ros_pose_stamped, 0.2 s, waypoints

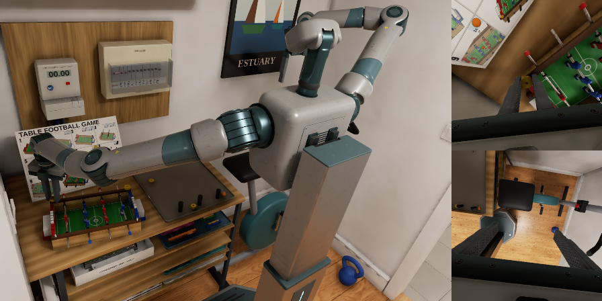R 462 -386 1377, 0 0 -100, 0 -100 0, 128. L 613 669 921, 0 0 -100, -67 -75 0, 25. Base. Camera -569 806 1903, 65 -54 -53, -57 -81 14
right_pose: {position: {x: 0.4619, y: -0.3862, z: 1.3766}, orientation: {x: -1.000, y: 0.000, z: 0.001, w: 0.000}}
right_gripper: {position: 0.1280}
left_pose: {position: {x: 0.6132, y: 0.6690, z: 0.9211}, orientation: {x: 0.934, y: -0.356, z: 0.002, w: 0.002}}
left_gripper: {position: 0.0249}
base: {forward: 0.0000, left: 0.0000, turn_left: 0.000}

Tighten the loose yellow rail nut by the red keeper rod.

right_pose: {position: {x: 0.4616, y: -0.3862, z: 1.3766}, orientation: {x: -1.000, y: 0.000, z: 0.001, w: 0.001}}
left_pose: {position: {x: 0.6129, y: 0.6696, z: 0.9218}, orientation: {x: 0.781, y: -0.624, z: 0.003, w: -0.001}}
left_gripper: {position: 0.0002}
base: {forward: -0.0001, left: 0.0001, turn_left: 0.000}
